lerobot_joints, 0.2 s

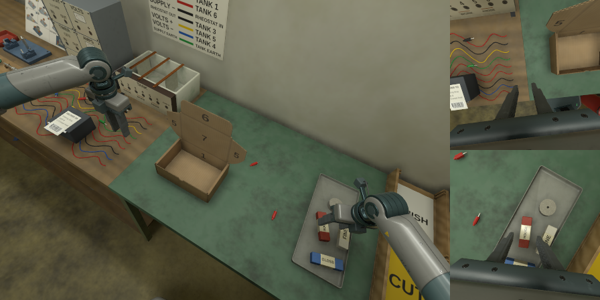R joints 106 60 -109 93 -85 74 -161, 659 -429 942, 18 6 -98, 23 -97 -2, 62. L joints 110 50 -99 90 102 -95 32, 640 362 1044, 1 0 -100, -12 -99 0, 36. Torso joints 652. Base. Camera 244 -118 1687, 59 14 -80, 36 -93 10
{"right_j1.pos": 106.0, "right_j2.pos": 59.9, "right_j3.pos": -108.7, "right_j4.pos": 93.4, "right_j5.pos": -85.0, "right_j6.pos": 73.8, "right_j7.pos": -161.2, "right_grip.pos": 48, "left_j1.pos": 109.8, "left_j2.pos": 50.1, "left_j3.pos": -99.4, "left_j4.pos": 89.6, "left_j5.pos": 102.1, "left_j6.pos": -95.4, "left_j7.pos": 32.0, "left_grip.pos": 28, "t1.pos": 652.0, "forward.pos": 0.0, "left.pos": 0.0, "turn_left.pos": 0.0}

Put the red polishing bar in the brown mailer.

{"right_j1.pos": 102.5, "right_j2.pos": 59.3, "right_j3.pos": -109.4, "right_j4.pos": 93.7, "right_j5.pos": -88.1, "right_j6.pos": 69.6, "right_j7.pos": -159.2, "right_grip.pos": 40, "left_j1.pos": 109.7, "left_j2.pos": 50.1, "left_j3.pos": -99.4, "left_j4.pos": 89.5, "left_j5.pos": 102.1, "left_j6.pos": -95.4, "left_j7.pos": 32.0, "left_grip.pos": 28, "t1.pos": 652.0, "forward.pos": 0.0, "left.pos": 0.0, "turn_left.pos": 0.0}
